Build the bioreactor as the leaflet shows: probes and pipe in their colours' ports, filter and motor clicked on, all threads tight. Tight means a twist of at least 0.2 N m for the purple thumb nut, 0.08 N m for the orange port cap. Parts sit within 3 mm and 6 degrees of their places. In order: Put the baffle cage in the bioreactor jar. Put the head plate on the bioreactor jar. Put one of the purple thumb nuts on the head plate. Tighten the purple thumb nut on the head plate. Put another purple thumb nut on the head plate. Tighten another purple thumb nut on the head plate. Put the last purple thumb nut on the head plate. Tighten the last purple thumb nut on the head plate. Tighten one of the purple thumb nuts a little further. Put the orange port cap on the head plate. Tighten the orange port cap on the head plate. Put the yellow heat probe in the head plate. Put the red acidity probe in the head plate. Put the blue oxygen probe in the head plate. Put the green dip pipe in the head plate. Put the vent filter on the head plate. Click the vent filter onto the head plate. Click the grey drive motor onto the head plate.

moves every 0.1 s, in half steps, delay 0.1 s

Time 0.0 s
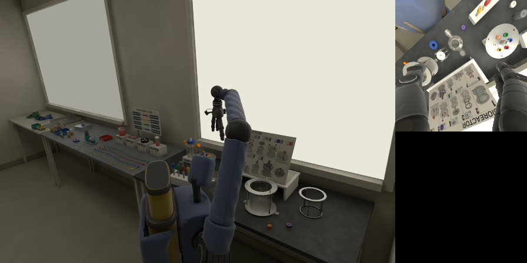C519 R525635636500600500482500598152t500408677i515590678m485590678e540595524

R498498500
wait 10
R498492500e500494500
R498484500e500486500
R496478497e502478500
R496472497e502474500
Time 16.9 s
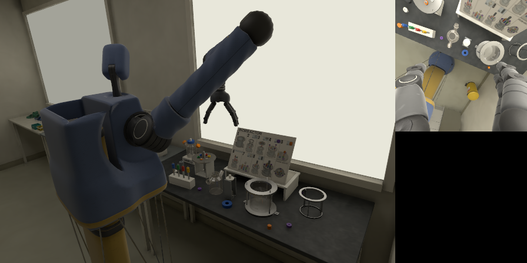C519 R526604599499600500594501466152t500408677i515590678m485590678e550488495

hold
hold
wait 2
R494496501
R492494501
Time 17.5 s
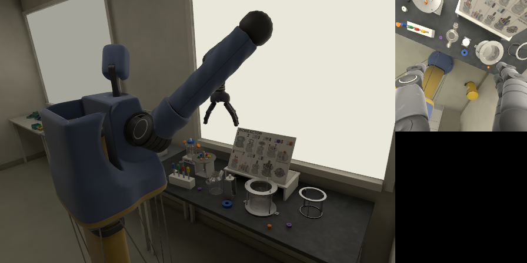C519 R526604599500600500594500466152t500408677i515590678m485590678e550488495

hold
hold
hold
R513508494500510500500t500501500i500499500m500499500
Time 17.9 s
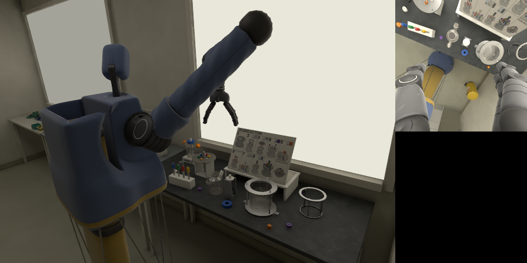C519 R526604599500600500594500467152t500408677i515590678m485590678e550487495

R532520487500520500500
R554534480500528500500
R570542476500534500500
R579550472500542498500e533544471
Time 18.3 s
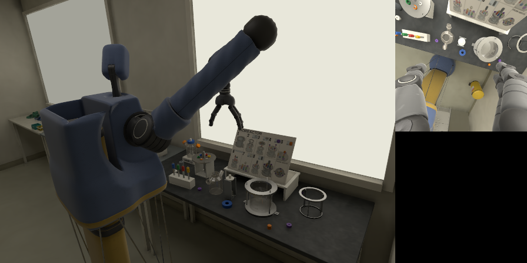C519 R535610596499600500588501452152t500409677i515589678m485589678e554492493

R584552468498544498500e531544470
R586554468498546498500e533550469
R584554468500546498500e531552468
R586554468500546498500e529550470
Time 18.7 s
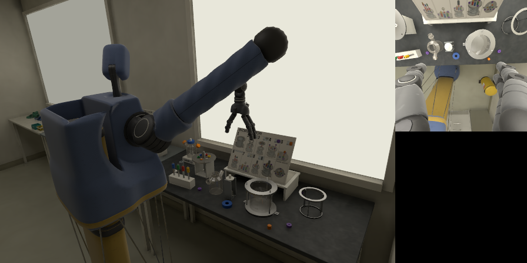C519 R556623589499600500564501423152t500409677i515589678m485589678e562504485

R588554467501546496500
R588554469499544496500e537570471
R586556468498544498500e541582470
R588558469500546498500
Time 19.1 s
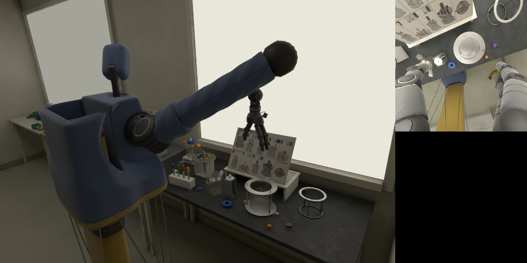C519 R574634583499600500538500408152t500409677i515589678m485589678e567513480

R586556468501546496500
R584554468499546496500
R586554468498546498500e518544491
R585556470500546498500e517544493
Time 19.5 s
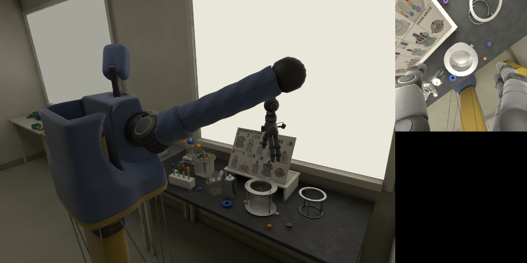C519 R593647576499600499505500400152t500409677i515589678m485589678e573527475

R585558470501544496500e517546493
R585558470501544496500e517546496
R583556470500546498500e516544502
R583560470500546498500
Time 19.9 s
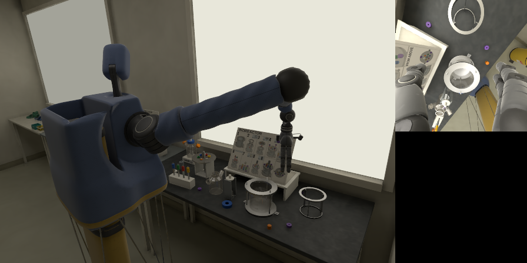C519 R615662569499600500467499406152t500409677i515589678m485589678e577538474

R583560470501546496500
R581560472501544496500
R579562472499544496500
R570558476498540498500e518566513
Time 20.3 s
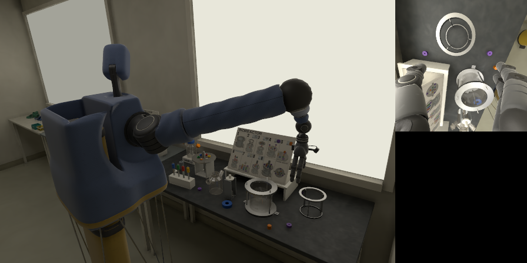C519 R631674564499600500441499420152t500409677i515589678m485589678e580545475

R560554481500536498500e517566511
R547550481500532498500e515568508
R536542487501526496500e513560510
R524536491501520496500e509548507
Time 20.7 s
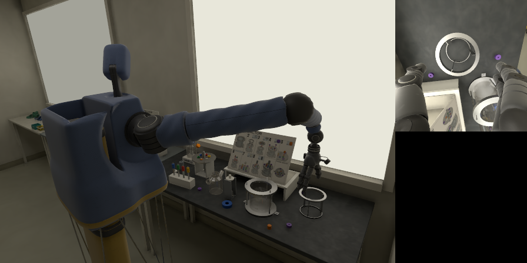C519 R644686559499600499422499438152t500409677i515589678m485589678e583558477

R512528498500516498500e506528513
R502514500e504516513
R498502500500502498500
R496496499
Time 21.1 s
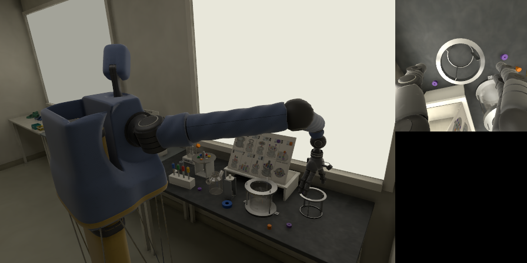C519 R647692558499600500416499446152t500409677i515589678m485589678e584564479

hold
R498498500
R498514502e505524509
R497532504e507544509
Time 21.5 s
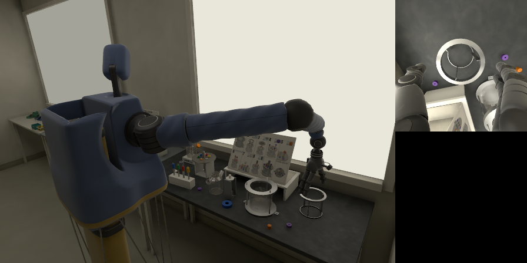C519 R647692558500600500416500446152t500409677i515589678m485589678e584564478

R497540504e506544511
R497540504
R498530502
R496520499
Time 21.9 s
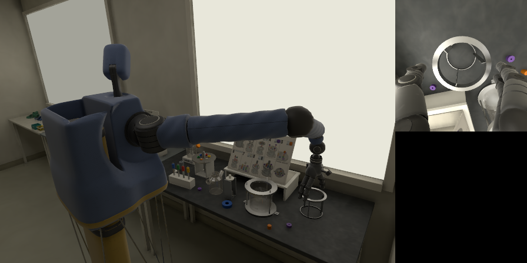C519 R647702559500600500416500446152t500409677i515589678m485589678e585572480

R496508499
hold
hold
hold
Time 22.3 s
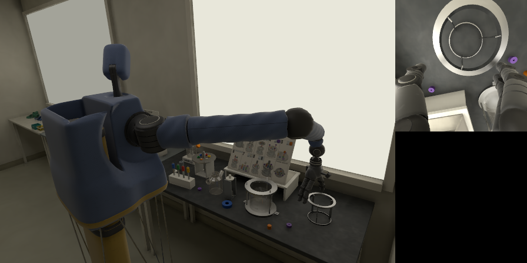C519 R647704559500600500416500446152t500409677i515589678m485589678e585573480

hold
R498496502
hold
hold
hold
